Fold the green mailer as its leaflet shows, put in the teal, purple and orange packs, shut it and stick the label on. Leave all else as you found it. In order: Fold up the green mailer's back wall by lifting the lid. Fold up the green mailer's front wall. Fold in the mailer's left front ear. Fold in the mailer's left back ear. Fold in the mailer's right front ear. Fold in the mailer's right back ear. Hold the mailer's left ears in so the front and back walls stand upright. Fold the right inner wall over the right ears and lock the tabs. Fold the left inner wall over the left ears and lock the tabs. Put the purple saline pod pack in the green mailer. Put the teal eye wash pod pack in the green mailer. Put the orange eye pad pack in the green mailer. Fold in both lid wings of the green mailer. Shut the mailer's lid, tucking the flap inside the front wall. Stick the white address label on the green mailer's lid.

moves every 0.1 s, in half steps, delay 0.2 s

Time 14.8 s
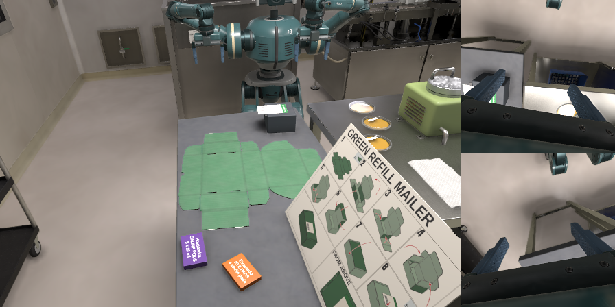C533 R469620622500600501600500502110e428574684 L578612589501600500600499501110e634570637

hold
E491506
E468520
E434541
E400563
E374579
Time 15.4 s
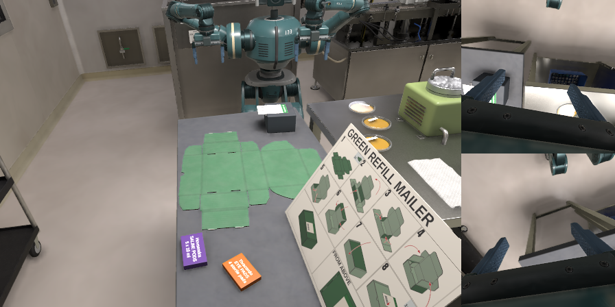C533 R469620622500600501600500502110e428574684 L578612589501600500600499501110e634570637

E361588
E362587
E378578
E406560
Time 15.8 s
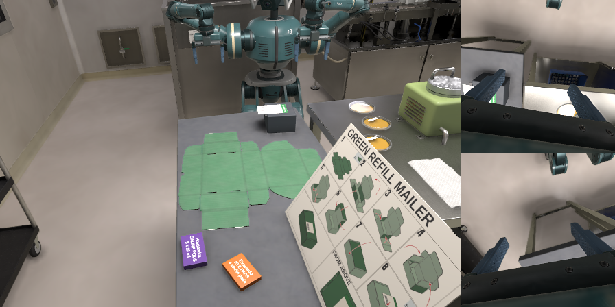C533 R469620622500600501600500502110e428574684 L578612589501600500600499501110e634570637

E442536
hold
hold
hold
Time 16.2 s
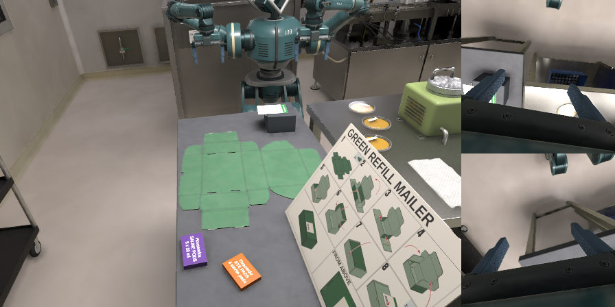C533 R469620622500600501600500502110e428574684 L578612589501600500600499501110e634570637

hold
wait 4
B500498501
B499497503
B499495504
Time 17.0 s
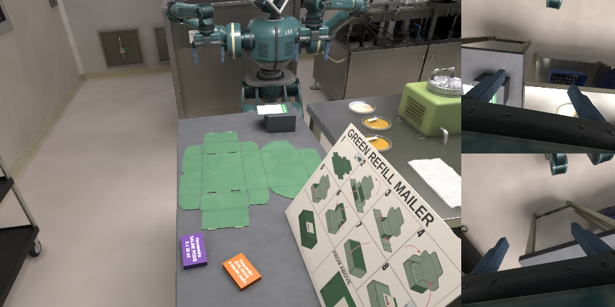C533 R469620622500600501600500502110e428574684 L578612589501600500600499501110e634570637

B499494504
B499493505
B498492506
B498490507
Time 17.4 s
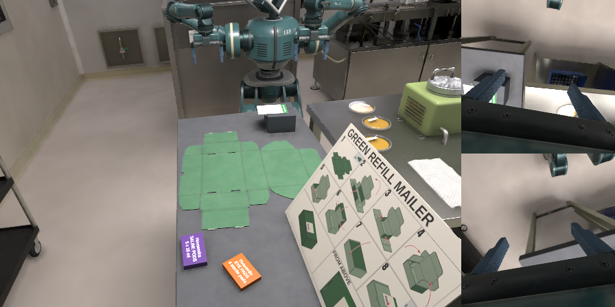C533 R467620621500600501600500503110e426574683 L577612590501600500600499503110e632570638

B497489508
B497488510
B497487511
B497485511
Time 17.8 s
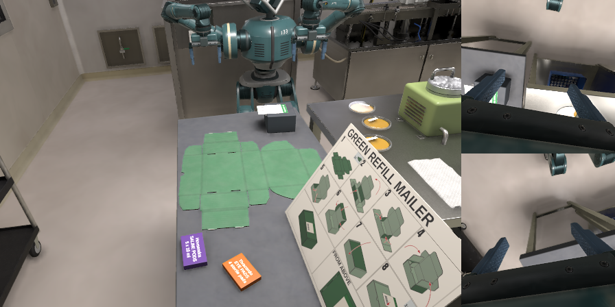C533 R465620620500600501600500505110e423574682 L575612592501600500600499505110e630570641

B497484511
B497483513
B497482514
B496481515
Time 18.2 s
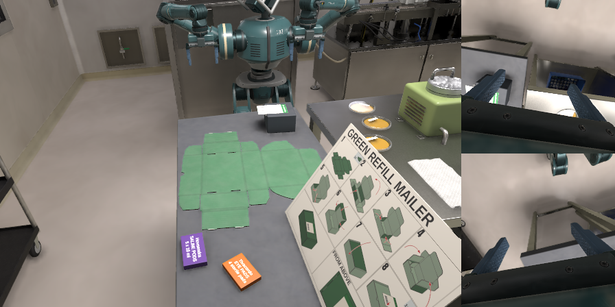C533 R461620619500600501600500508110e417574679 L573612594501600500600499508110e626570644

B495479515
B495478516
B496477517
B496476518
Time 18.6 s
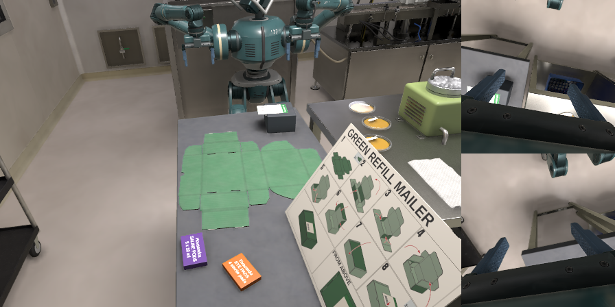C533 R457620616500600501599500513110e411574675 L569612597500600500599500513110e620570649

B495475519
B494474520
B494473521
B495472521
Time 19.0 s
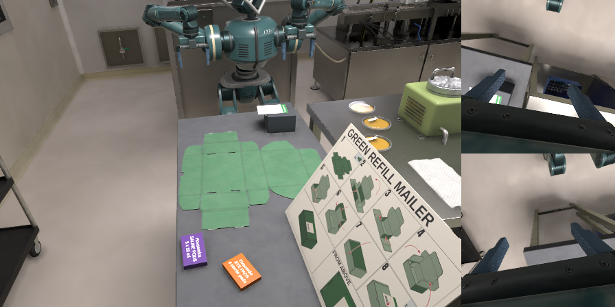C533 R452620613500600501598500518110e402574669 L565612599500600500598499518110e613570655

B495471522
B494470523
B494469523
B494468524
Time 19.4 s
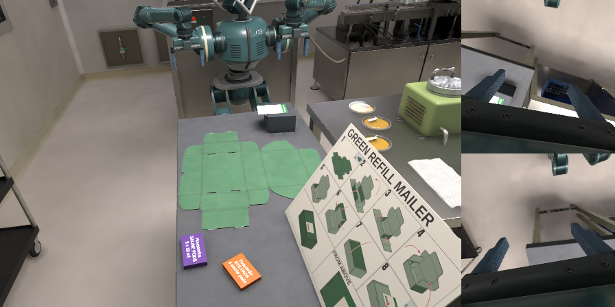C533 R445620608500600501597500525110e391574660 L559612603500600500597500525110e602570663

B494467525
B493466525
B493466526
B493465526
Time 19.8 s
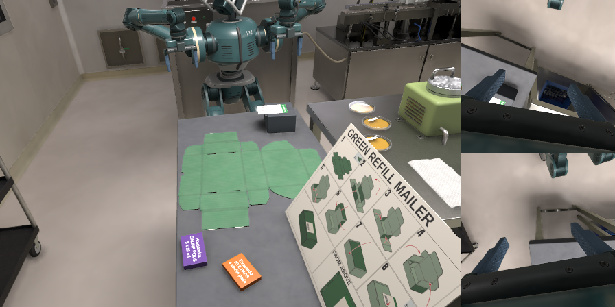C533 R438620603500600501595500532110e380574651 L553612606500600500595500532110e591570669

B493464527
B493463528
B493463528
B493462528
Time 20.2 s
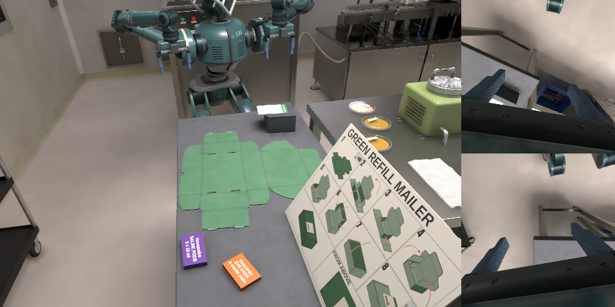C533 R433620598500600501592500539110e373574643 L546612609500600500592500539110e582570673

B493462529
B493461530
B493460530
B492460530
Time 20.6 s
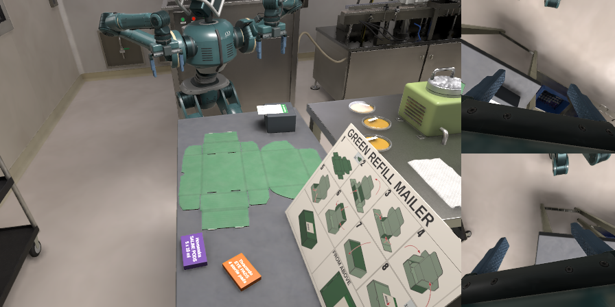C533 R425620590500600501588500548110e360574627 L537612612500600500588500547110e565570680

B492460530
B492459531
B493459531
B493458531
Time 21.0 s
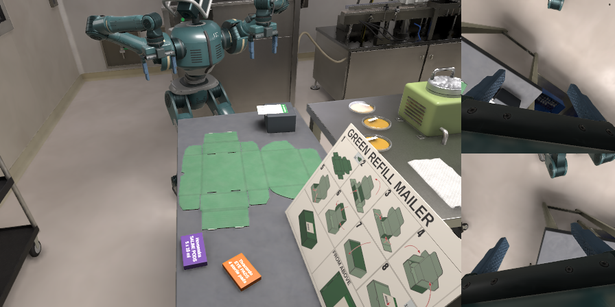C533 R419620582500600501583500555110e351574613 L528612614500600500583500555110e550570684

B492458531
B492458532
B492458532
B492458532
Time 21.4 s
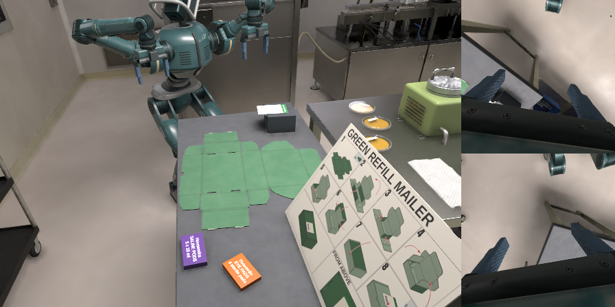C533 R414620574500600501579500562110e344574602 L520612615500600501579499562110e538570686

B492457532
B492457532
B492457532
B492457532
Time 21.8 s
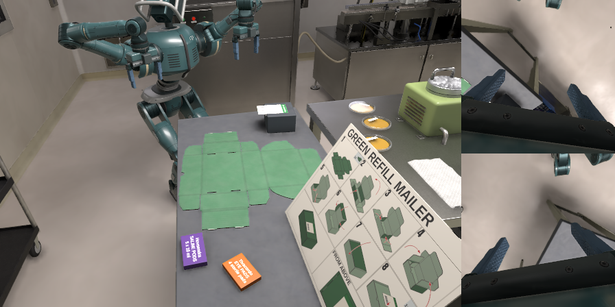C533 R409620565499600500572500569110e337574586 L511612616500600500572500569110e522570688

B492457532
B492458532
B492458532
B492458532
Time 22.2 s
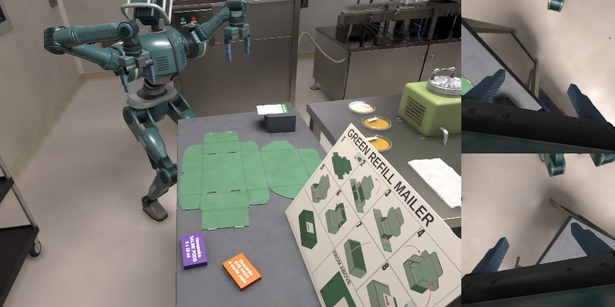C533 R404620554499600500564500576110e330574564 L500612615500600501565499576110e501570688

B492458532
B492458532
B493458531
B493458531
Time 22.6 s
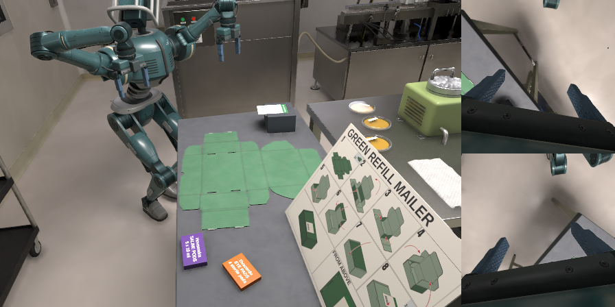C533 R401620545499600500558500582110e327574551 L492612614500600501558499581110e489570687

B492459531
B492460531
B492460530
B493460530
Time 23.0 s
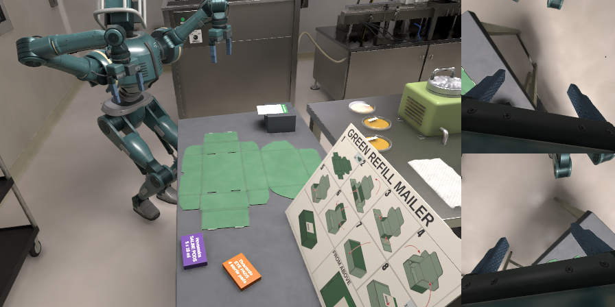C533 R399620534499600500550500587110e325574534 L483612612500600501550499586110e473570684

B493461529
B493462529
B493462529
B493462528
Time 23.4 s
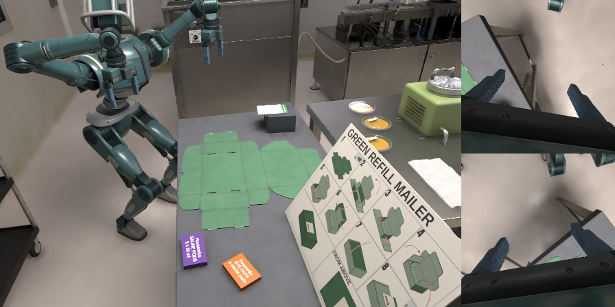C533 R398620525499600500542500591110e324574517 L475612609500600501543499591110e458570680

B493463527
B493464527
B493465527
B493465526
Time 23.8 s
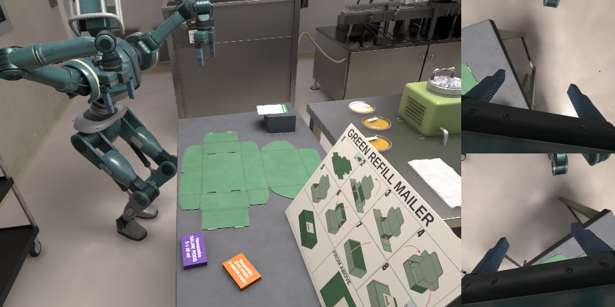C533 R398620515499600500535500594110e325574502 L468612605500600501535499594110e445570675

B493466526
B494467525
B494468524
B494469523
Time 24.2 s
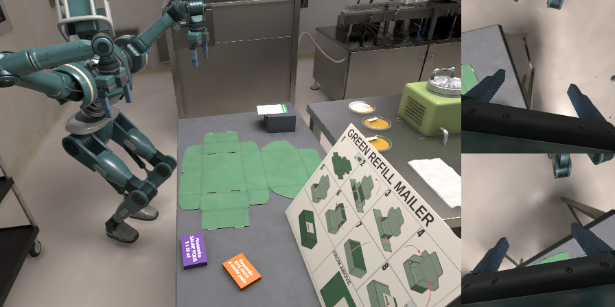C533 R398620506499600500527500596110e326574487 L461612602500600501527499596110e433570670

B494470523
B494471522
B494472522
B495472521
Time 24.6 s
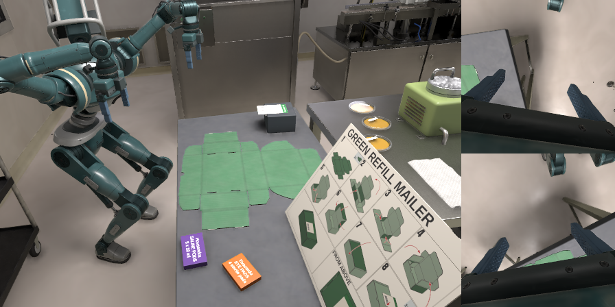C533 R399620499499600500520500598110e329574474 L455612598500600501521499598110e422570664

B495473520
B495475519
B495476518
B495477517
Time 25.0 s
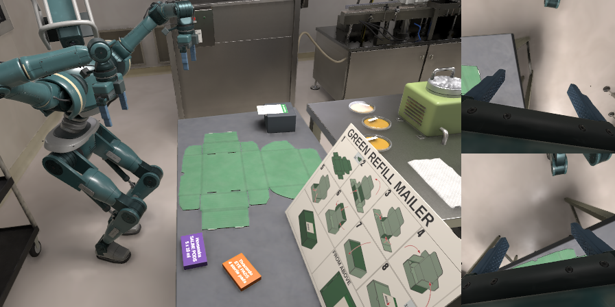C533 R401620491499600500514500599110e333574461 L450612594500600501514499599110e411570657

B496478516
B496479516
B496480515
B496482514
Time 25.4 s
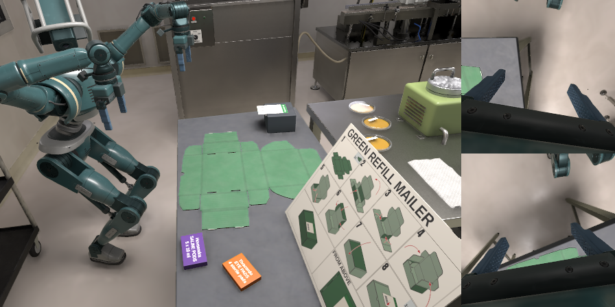C533 R402620486499600500509500600110e336574452 L446612591500600501509499600110e404570651

B496483513
B497484512
B497485511
B497486511
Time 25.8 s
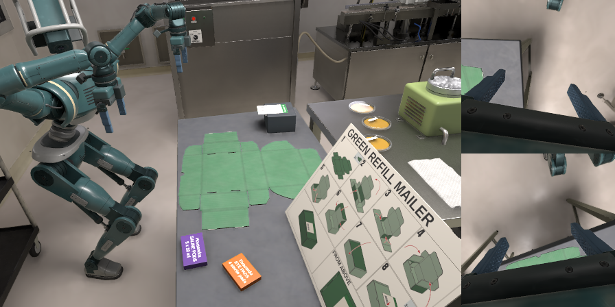C533 R404620482499600500505500600110e338574447 L443612589500600501506499600110e400570648

B497487510
B498489509
B498490507
B498491506
